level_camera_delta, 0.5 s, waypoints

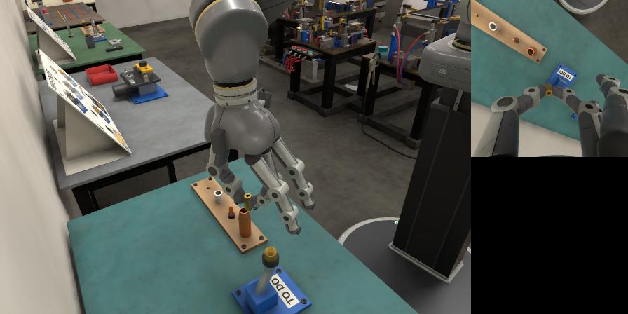R -1 375 444, 5 100 -3, 85 -6 -52, 7, tips 0 -18 175, 30 95 176, 0 13 177, -30 95 176. Camera 561, -3 55 83, 100 6 0

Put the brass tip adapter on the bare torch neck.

R530496428500455499493t500510496i500500500m500484493r500500500
